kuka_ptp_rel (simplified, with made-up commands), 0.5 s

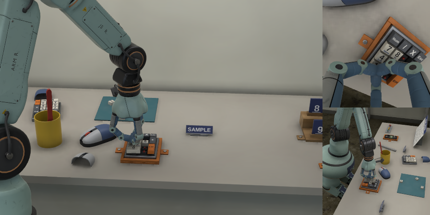R joints 41 8 124 12 39 33, 273 -246 844, 1 -1 -100, 12 -99 1, 0, tips 0 -5 132, 5 4 132, -6 3 132. Torso joints 145. Base. Camera -994 -471 1592, 89 10 -45, 11 -99 0

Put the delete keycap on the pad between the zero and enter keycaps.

PTP_REL {A1 -7.98, A2 -4.83, A3 5.80, A4 13.11, A5 -20.85, A6 -1.57}
GRIP(25.8)
SET_thumb({thumb_x 0.0, thumb_y -31.5, thumb_z 14.5})
SET_index({index_x 33.9, index_y 20.3, index_z 23.0})
SET_middle({middle_x -32.7, middle_y 19.7, middle_z 22.1})
